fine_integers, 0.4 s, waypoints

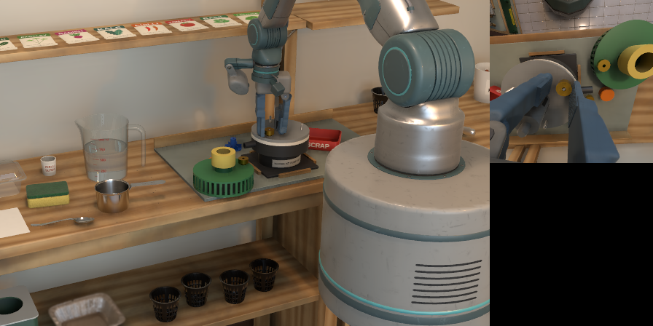R 607 177 118, 1 0 -100, 5 100 0, 34. Base. Camera -1252 515 867, 90 -14 -41, -15 -99 2
60670,17676,11759,747,31358,54,3350,0,0,0

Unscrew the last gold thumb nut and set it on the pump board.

61517,17332,11752,11454,29300,19,3350,-13,3,2
